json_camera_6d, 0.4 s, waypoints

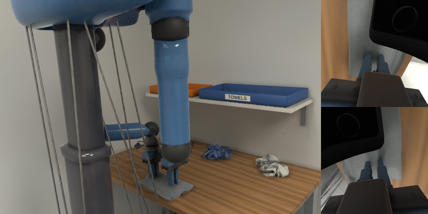R 57 334 1264, 6 98 21, 70 -19 69, 16. L -32 322 1350, 5 98 21, -70 18 -69, 16. Camera 623, -5 -98 -20
{"right": {"position": [0.057, 0.334, 1.264], "rotation": [-0.711, -0.107, 0.695, 0.701, -0.188, 0.688], "gripper": 0.016}, "left": {"position": [-0.032, 0.322, 1.350], "rotation": [0.716, 0.106, -0.690, -0.696, 0.185, -0.694], "gripper": 0.016}}

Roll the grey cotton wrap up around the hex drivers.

{"right": {"position": [0.071, 0.331, 1.278], "rotation": [-0.710, -0.106, 0.696, 0.702, -0.188, 0.688], "gripper": 0.016}, "left": {"position": [-0.018, 0.319, 1.364], "rotation": [0.715, 0.106, -0.691, -0.697, 0.185, -0.693], "gripper": 0.016}}
